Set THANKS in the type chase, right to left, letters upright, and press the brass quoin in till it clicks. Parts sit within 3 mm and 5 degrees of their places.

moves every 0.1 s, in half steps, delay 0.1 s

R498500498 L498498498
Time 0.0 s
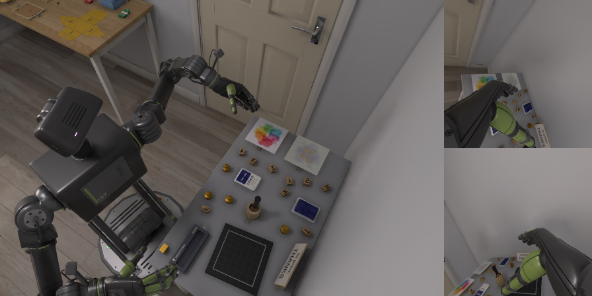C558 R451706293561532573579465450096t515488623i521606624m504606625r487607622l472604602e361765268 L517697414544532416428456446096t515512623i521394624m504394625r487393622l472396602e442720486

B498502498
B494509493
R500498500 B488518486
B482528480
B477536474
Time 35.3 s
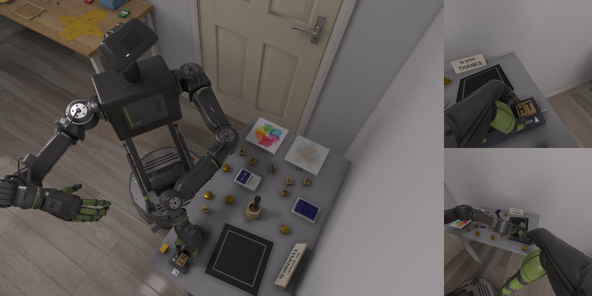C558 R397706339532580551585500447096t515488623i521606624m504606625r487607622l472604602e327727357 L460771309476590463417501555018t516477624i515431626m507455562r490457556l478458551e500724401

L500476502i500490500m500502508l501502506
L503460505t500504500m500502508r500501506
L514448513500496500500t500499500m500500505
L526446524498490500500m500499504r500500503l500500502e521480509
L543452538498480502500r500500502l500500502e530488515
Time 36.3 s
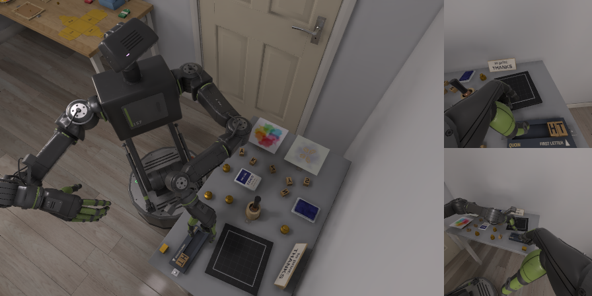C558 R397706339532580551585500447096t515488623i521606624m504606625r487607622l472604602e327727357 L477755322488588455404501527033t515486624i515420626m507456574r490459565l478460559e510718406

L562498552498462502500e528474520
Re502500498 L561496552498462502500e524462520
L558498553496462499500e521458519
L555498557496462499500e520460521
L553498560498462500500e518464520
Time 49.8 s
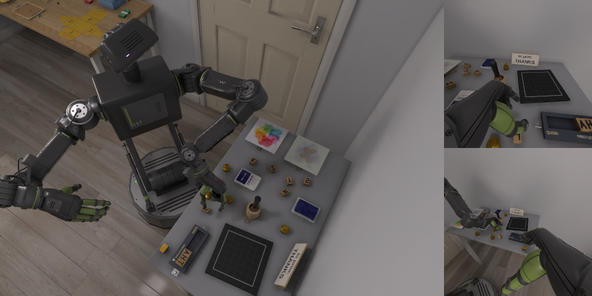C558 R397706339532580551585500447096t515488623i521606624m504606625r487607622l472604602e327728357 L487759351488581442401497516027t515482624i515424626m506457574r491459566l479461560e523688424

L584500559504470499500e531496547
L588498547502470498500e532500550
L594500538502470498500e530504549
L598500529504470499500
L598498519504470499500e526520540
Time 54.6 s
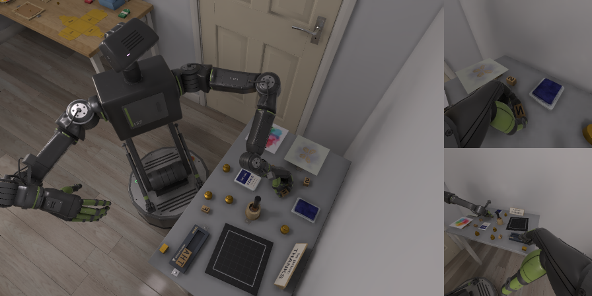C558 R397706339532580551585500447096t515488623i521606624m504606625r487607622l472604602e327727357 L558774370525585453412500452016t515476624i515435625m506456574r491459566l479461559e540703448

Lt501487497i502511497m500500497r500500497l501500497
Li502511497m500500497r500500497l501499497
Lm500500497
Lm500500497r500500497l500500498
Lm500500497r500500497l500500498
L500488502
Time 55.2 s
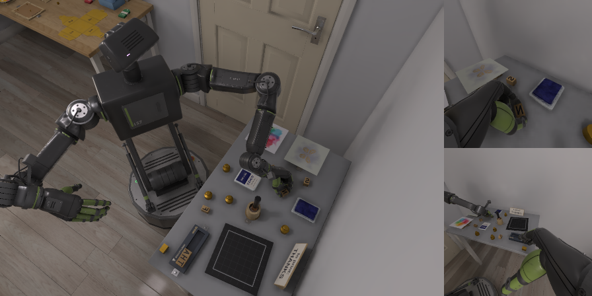C558 R397706339532580551585500447096t515488623i521606624m504606625r487607622l472604602e327727357 L558774370525585453412500452014t515475624i516435625m506456568r490459561l479460555e540703448

L500470502m500500497r500499497l500499498
L498446500500502500500
L495426495500504500500m500500497l500499498
L489416485500510498500
L480416469500516498500m500499498r500499499l500499499
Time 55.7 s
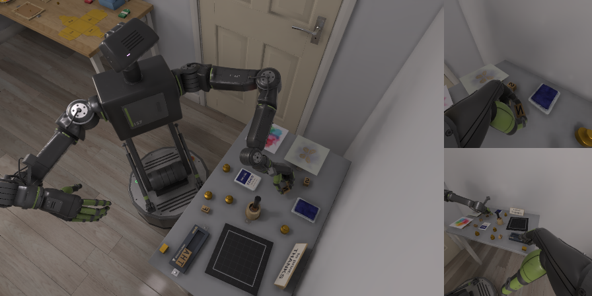C558 R397706339532580551585500447096t515488623i521606624m504606625r487607622l472604602e327727357 L557764369525585453411500454014t515475624i516435625m506456564r490459557l478460552e540699450

L471426453500520498500e484464478
L462440439501522496500
L456456427501524496500
L452472420501524496500
L450484418501524496500
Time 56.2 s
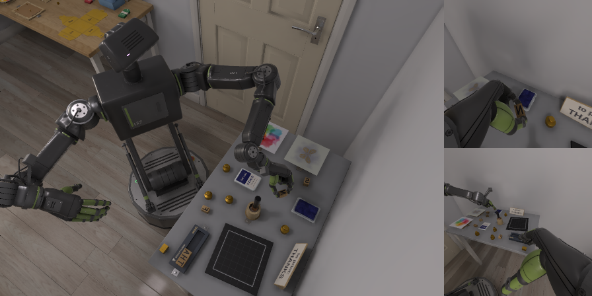C558 R397706339532580551585500447096t515488623i521606624m504606625r487607622l472604602e327727357 L549746355518585450404503471015t515475624i515435625m506455562r490458556l478459551e536691444

L448492417501526496500
L441496420499526496500
L436496425499526496500
L430498434499524496500
L423496441499524496500
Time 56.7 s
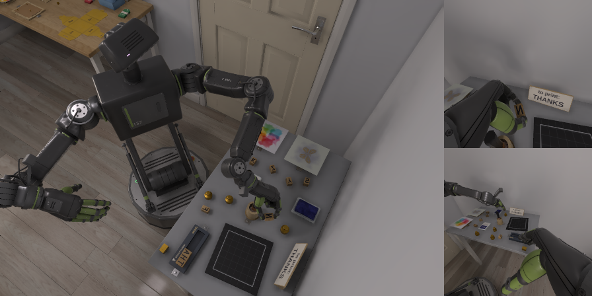C558 R397706339532580551585500447096t515488623i521606624m504606625r487607622l472604602e327727357 L533745333509585448400507495015t515475624i515435625m506455562r490458556l478459551e528691428

L414498451499526496500e464494460
L410498462498526498500
L408496472497524497500
L404498481499524496500
L402500491499526496500
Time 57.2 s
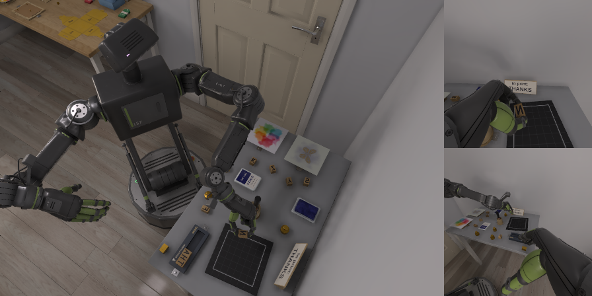C558 R397706339532580551585500447096t515488623i521606624m504606625r487607622l472604602e327727357 L509744320499584446402510517015t515475624i515435625m506455562r490458556l478459551e518690417

L402500498497526497500
L403506502497524497500
L403516502498524498500
L410530501498524498500
L420542501498522498500
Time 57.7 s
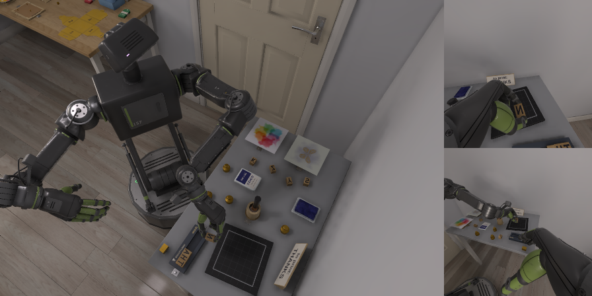C558 R397706339532580551585500447096t515488623i521606624m504606625r487607622l472604602e327727357 L481747318489584446409514540015t515475624i515435625m506455562r490458556l478459551e511690411

L438556503498518498500
L459564501498514500500
L477560501498508500500
L491544502
L499526504
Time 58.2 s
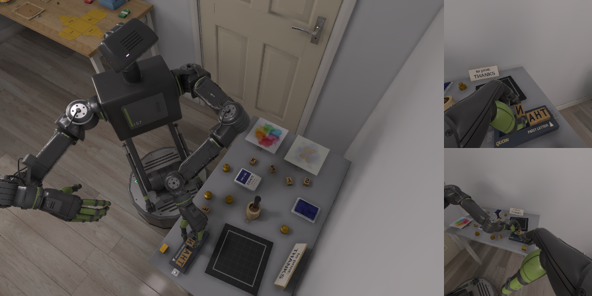C558 R397706339532580551585500447096t515488623i521606624m504606625r487607622l472604602e327727357 L466762318483583447416516552015t515475624i515435625m506455562r490458556l478459551e506698405

L500512502
L500504502
hold
hold
hold
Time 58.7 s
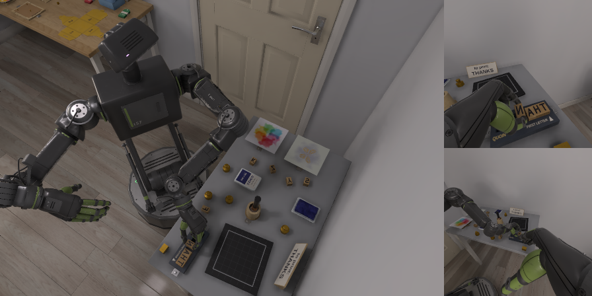C558 R397706339532580551585500447096t515488623i521606624m504606625r487607622l472604602e327727357 L465766318483583447416516553015t515475624i515435625m506455562r490458556l478459551e506701404

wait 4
L503498503
hold
hold
hold
L500500502502502500500
L500504500
L500506498
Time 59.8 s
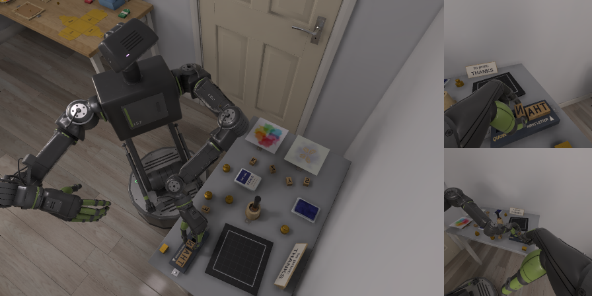C558 R397706339532580551585500447096t515488623i521606624m504606625r487607622l472604602e327727357 L466766318482584448417516553015t515475624i515435625m506455562r490458556l478459551e506701404

L500508498500502498500
L500508498
L500508500500500500500
L500508502
L497506503
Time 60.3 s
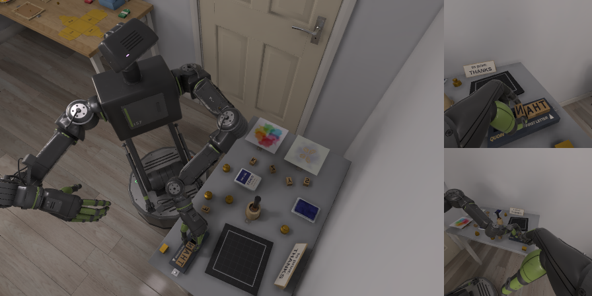C558 R397706339532580551585500447096t515488623i521606624m504606625r487607622l472604602e327727357 L465769317482584449417516554015t515475624i515435625m506455562r490458556l478459551e505703404

L494502507e493496496
L497500505503500505500
L502498500507500514500
L505500497510500519500
L505502495512500519500
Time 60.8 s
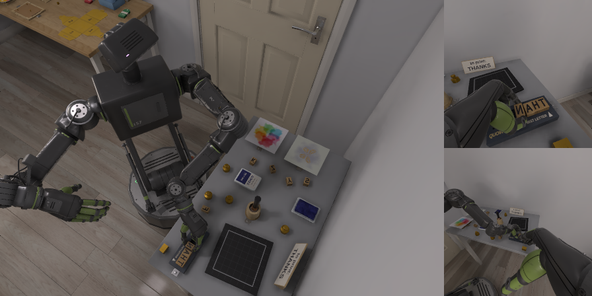C558 R397706339532580551585500447096t515488623i521606624m504606625r487607622l472604602e327727357 L465770317477584452416509554014t515475624i515435625m506455562r490458556l478459551e505702404

L503502495509500514500
L503502497505500507500
hold
hold
L502498502
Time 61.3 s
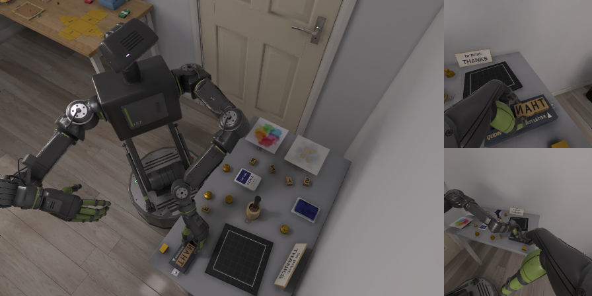C558 R397706339532580551585500447096t515488623i521606624m504606625r487607622l472604602e327727357 L465771316470585457416498554014t515475624i515435625m506455562r490458556l478459551e507704405

hold
hold
Lt502489497i501511497r499499499
L500498502t501495499i501505499r500499500
Lt500501500i500499500r500501500
Lt499502500i500497500r500501500
